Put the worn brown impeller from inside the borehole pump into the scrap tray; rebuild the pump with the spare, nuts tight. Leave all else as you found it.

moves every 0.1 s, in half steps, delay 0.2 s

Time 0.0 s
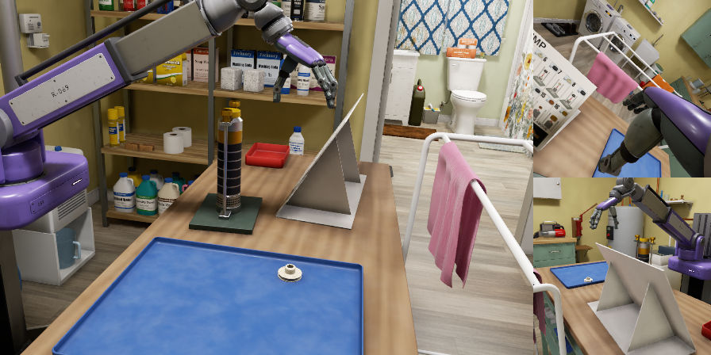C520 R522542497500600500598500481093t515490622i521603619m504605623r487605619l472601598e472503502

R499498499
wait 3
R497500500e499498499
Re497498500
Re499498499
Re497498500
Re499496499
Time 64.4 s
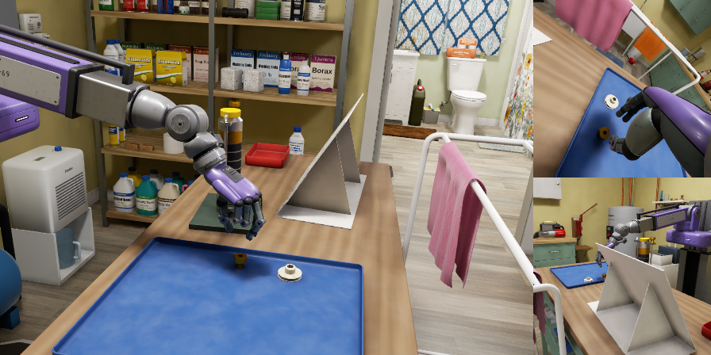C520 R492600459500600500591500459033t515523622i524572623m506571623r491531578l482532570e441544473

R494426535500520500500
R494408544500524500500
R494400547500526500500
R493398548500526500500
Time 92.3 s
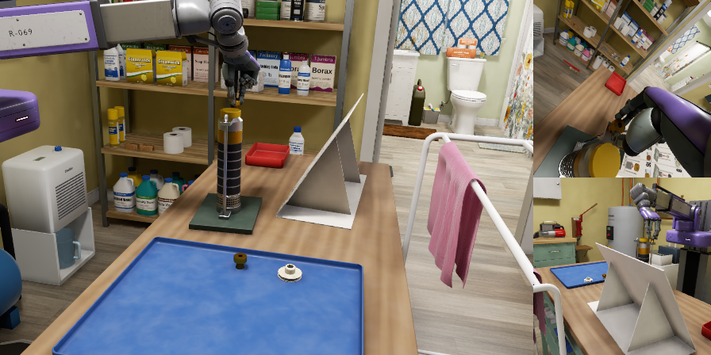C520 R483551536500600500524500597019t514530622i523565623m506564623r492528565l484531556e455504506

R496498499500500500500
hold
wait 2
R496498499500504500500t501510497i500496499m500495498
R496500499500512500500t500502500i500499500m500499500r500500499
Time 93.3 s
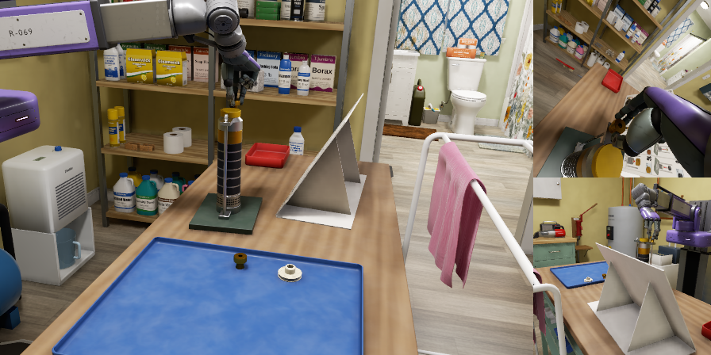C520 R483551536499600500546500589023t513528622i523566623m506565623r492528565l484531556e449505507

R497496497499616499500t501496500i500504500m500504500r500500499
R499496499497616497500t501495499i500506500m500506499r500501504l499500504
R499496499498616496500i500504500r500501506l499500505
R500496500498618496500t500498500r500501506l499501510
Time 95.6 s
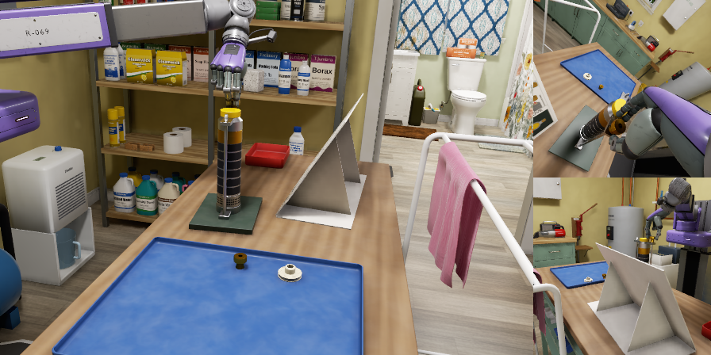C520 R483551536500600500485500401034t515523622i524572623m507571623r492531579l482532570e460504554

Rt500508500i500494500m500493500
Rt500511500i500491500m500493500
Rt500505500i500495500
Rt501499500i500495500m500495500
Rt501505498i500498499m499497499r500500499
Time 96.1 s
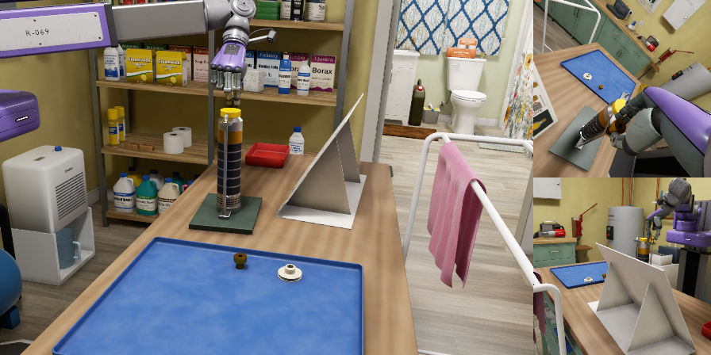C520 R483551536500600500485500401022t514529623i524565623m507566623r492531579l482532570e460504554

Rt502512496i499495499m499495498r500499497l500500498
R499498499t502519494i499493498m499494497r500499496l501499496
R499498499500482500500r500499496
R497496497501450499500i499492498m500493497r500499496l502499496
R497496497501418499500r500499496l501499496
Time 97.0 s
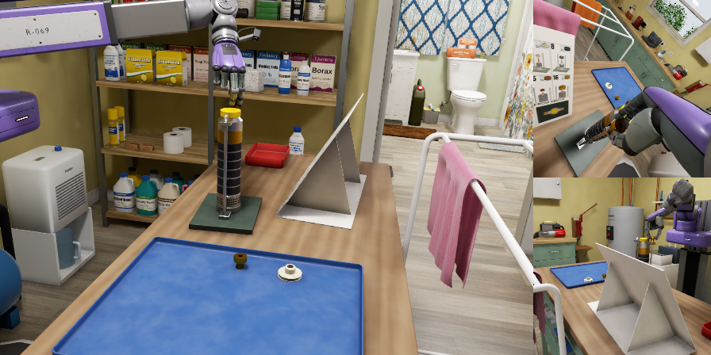C520 R483551536499600500534501406019t516530622i524564623m506564623r492529572l484531563e448504550

R497496497503386497500r500499496l500500498
R498498496501384499500
R498498496501384499500t499515495m500492497r500500496l500500498
R500496497503384497500
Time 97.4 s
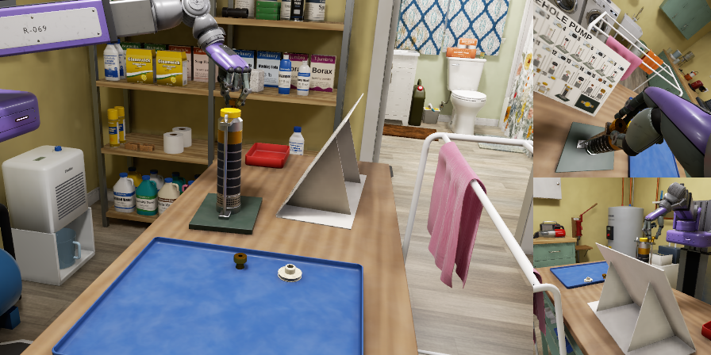C520 R483551536498600500595502469019t516530622i524564623m506564623r492528568l484530559e432504530

R500496497503384497500
R500496497504384498500r500500497l500501500
R500496497503384500500
R500496497503390500500
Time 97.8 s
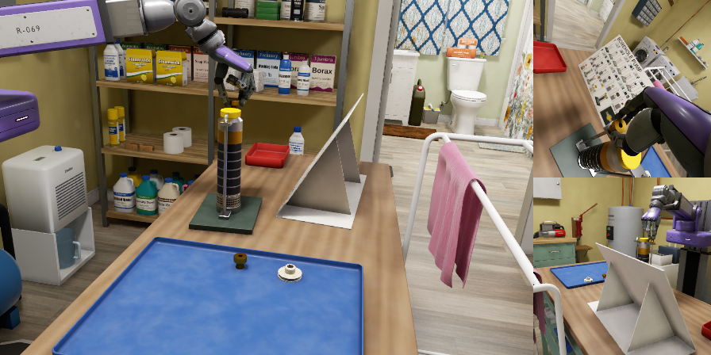C520 R483551536499600499592501539019t515530622i524564623m506564623r492528566l484530557e435505517

R499496499503402500500
R500496497504428501500
R500496497503464503500
R499496499501488501500
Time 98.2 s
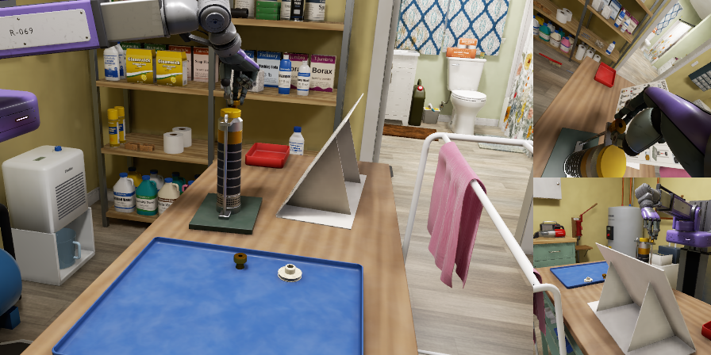C520 R483551536501600499534501594019t515530622i524564623m506564623r492528564l483531556e453504506

hold
hold
R499498499500502500500t499512496i499494499m500495498r500501499
R499498499500510500500t500504499i500498500m500498500r500500499
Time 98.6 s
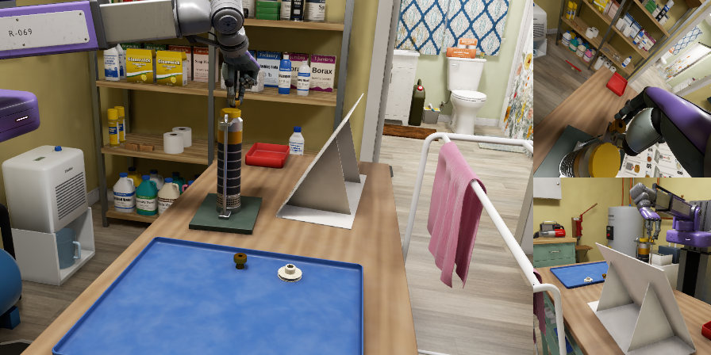C520 R483551536500600500524500597019t515530622i524564623m506564623r492528564l483531556e455504506

R499498499500538500500t500499500i500501500m500501500r500499500
R499498499500568500500r500499500
R497498497500592500500i500501500m500501500
R497498497500608500500t501500500i500501500m500501500
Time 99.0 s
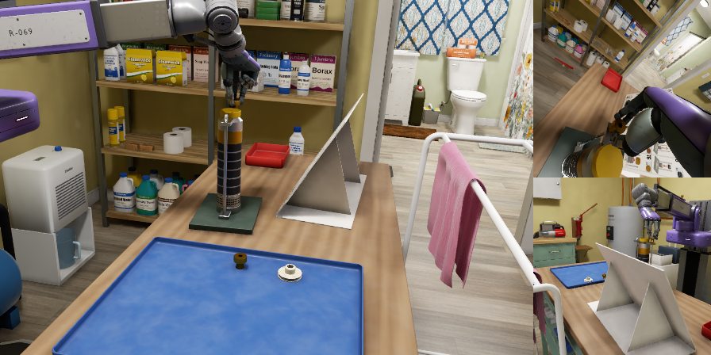C520 R483551536499600500547500588023t514528622i525565623m506566623r493528565l483531557e449504507

R496498499499614499500t501497500i500503500m500503500
R497498500499614499500t500495500i499506500m500506500r500500503l500499504
R497496500500614497500r499502507l499500504
R499496499497616497500m500503500r499502507l499500509
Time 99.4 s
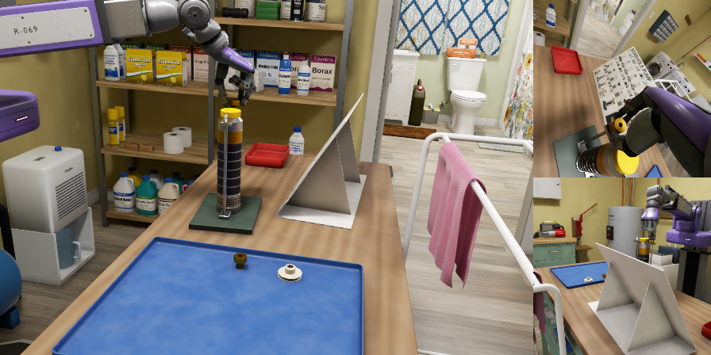C520 R483551536498600500595502530028t515526622i524569623m506569623r493527566l483531557e434505518

R499498499497616497500i500501500r499501505l500500505
R500498500497616500500r499502506l500502507
R500498500497616500500r500501503l500501503
R500498497497616500500r500501503
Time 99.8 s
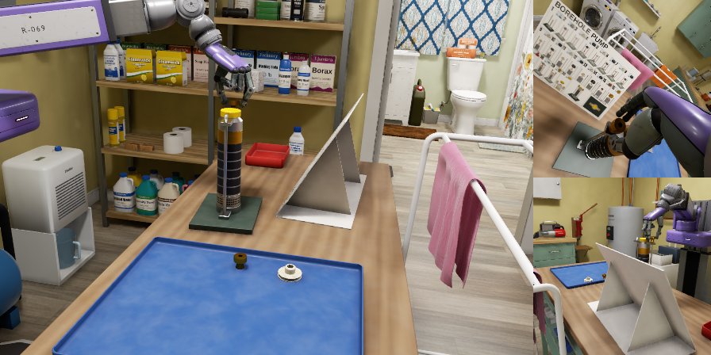C520 R483551536499600501588501452034t515523622i524572623m506572623r491529574l482531565e433504536

R499498499497614500500r500501502l500501502
R499498499499614501500l500501504
R499498499497604503500
R500498497497588503500l500500502
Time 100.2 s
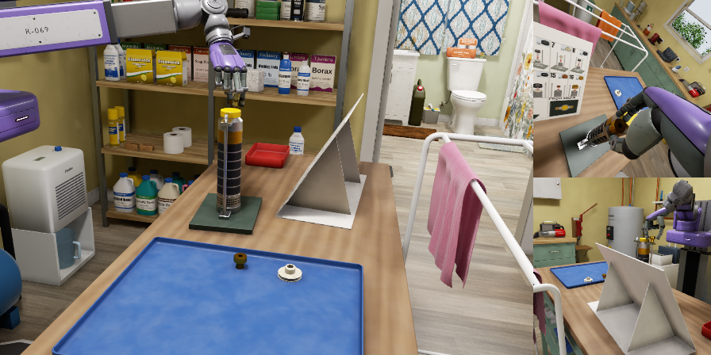C520 R483551536501600501526501404034t515523622i524572623m506572623r491531578l482532568e448504550

R499498499499554504500l500500501
R499498499500522503500
hold
hold
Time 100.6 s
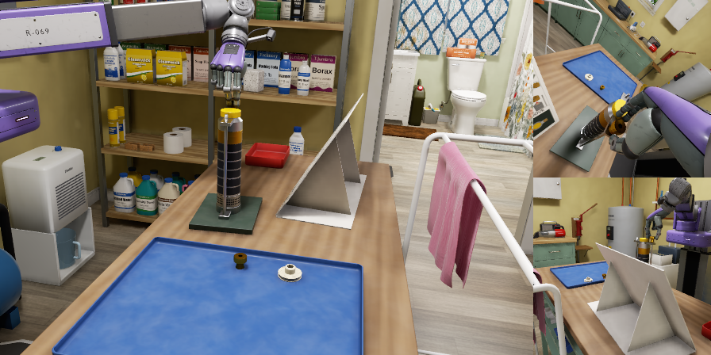C520 R483551536500600500485500401034t515523622i524572623m506572623r491531578l482532570e460504553

Rt500502500i500497500m500498500
Rt500506500i500493500m500495500
Rm500491500
Rt500505500i500493500m500495500
Rt500505500i500495499m500495500
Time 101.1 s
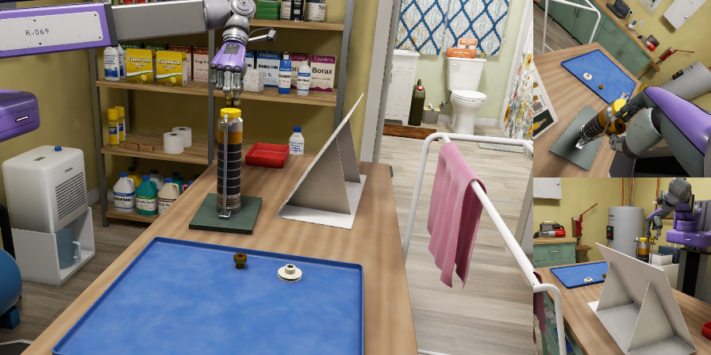C520 R483551536500600500485500401027t515526622i524568623m506568623r491531578l482532570e460504554

Rt501504498m500499499
Rt501510497i499495499m500496498r500499496l501499498
Rt502515494i498492498m500493496l501499496
R497498497500494500500m500493497r500499496l502499496
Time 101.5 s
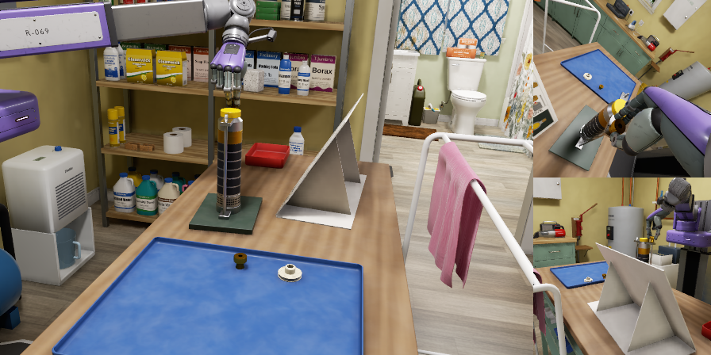C520 R483551536500600500485500401021t515528622i524564623m506565623r491531578l482532570e460504553

R497498497500466500500t501515495i499491498r500499496l502500496
R497498497500434500500r500499496l502500496
R497498497501408499500r500499496l501499496
R499498499501392499500r500499496l500499496
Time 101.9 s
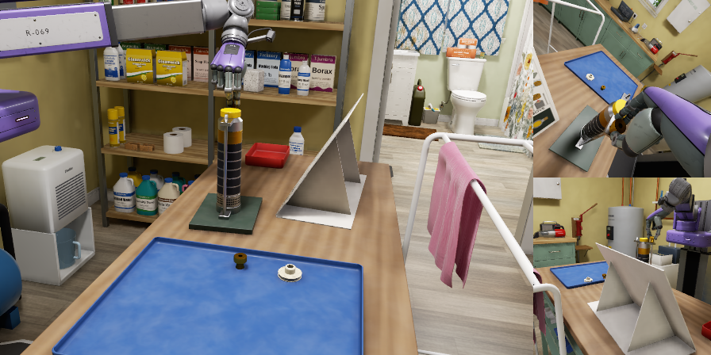C520 R483551536499600500500500400019t515529622i524564623m506564622r491530574l483531565e454504553

R497498497500386497500r500499496l500499496
R497498497500384497500
R497498497501384499500r500499496l500500498
R497498497501384499500
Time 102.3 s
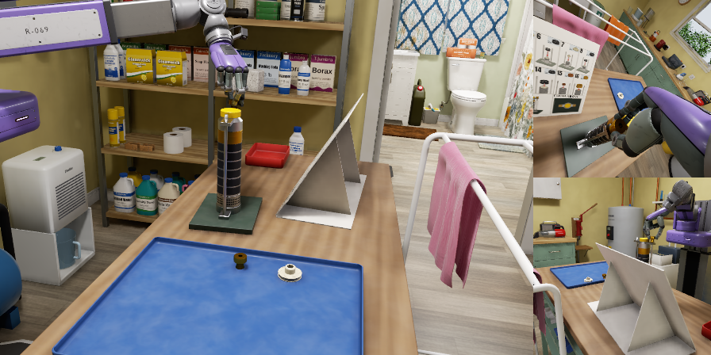C520 R483551536499600500568501427019t515529622i525563623m506564622r492529570l483530559e437504541

R497498497501384499500r500500496l500501499
R497498497501384499500
R497498497503386497500
R497498497504386498500i498491498m500493498r500500497
